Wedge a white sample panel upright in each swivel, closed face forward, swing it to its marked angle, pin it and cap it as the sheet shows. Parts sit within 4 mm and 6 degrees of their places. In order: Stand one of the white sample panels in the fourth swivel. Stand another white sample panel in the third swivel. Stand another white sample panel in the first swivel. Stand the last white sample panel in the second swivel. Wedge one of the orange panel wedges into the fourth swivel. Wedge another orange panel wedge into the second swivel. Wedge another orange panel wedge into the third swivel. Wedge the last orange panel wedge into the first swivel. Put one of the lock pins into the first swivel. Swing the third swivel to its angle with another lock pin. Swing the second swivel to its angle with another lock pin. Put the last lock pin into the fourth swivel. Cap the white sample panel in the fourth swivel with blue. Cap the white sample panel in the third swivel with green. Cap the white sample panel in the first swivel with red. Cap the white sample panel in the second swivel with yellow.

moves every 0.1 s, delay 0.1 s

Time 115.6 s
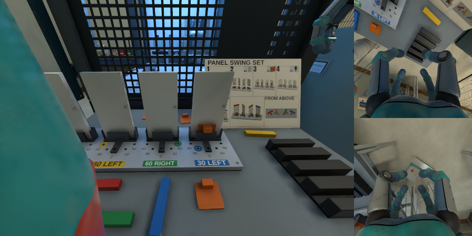C532 R600543213500600501412500452036t500476623i525500623m500525623r475500623e605486140 L573502317496600496524504597052t500532623i532500623m500467623r467500623e503455326 E549531

R499486500e500487500 L499485500e500486499
R499478499e500481500 L499478500e500479499
R499474499e500477500 L499474499e500476498
R500474499e500477500 L499473499e500476498
R500478500e500480500 L499478499e500479499
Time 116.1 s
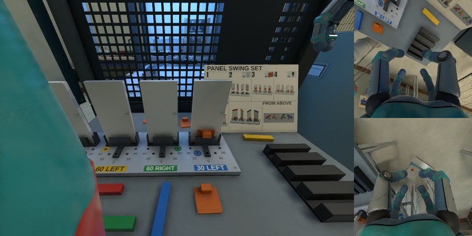C532 R600541213500600501412500452036t500476623i525500623m500525623r475500623e605483140 L573500317497600497524504597052t500532623i532500623m500467623r467500623e503453326 E549531

R499480500e500481500 L499480499e500481500
R499481500e500482500 L500482499e500481500
R499487499e499486500 L499488500e500485500
L499495500
hold
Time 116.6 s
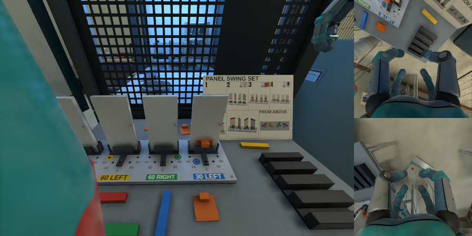C532 R600542213500600501412500452036t500476623i525500623m500525623r475500623e605485140 L573502317497600496524504597052t500532623i532500623m500467623r467500623e503454326 E549531

hold
hold
hold
L494501504499502501500t500496500i495500500m500504500r506500499
L488506510497505502500r506500499
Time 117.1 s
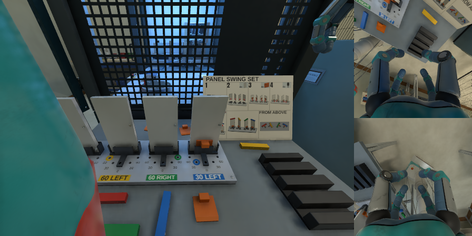C532 R600543213500600501412500452036t500476623i525500623m500525623r475500623e605485140 L572502318496600496525504597051t500532623i532500623m500467623r468500623e502454326 E549531

L479512519495509503500t500496500m500504500r505500500
L470517526494512504500t500499500i499500500m500501500r500500501
R499499499 L464521531493514504500t500493498i489500497m500511497r511500497
L462522532492515503500t500499500i499500500m500502500r501500500
L461523532492515502500t500494498i490500497m500509497r511500496
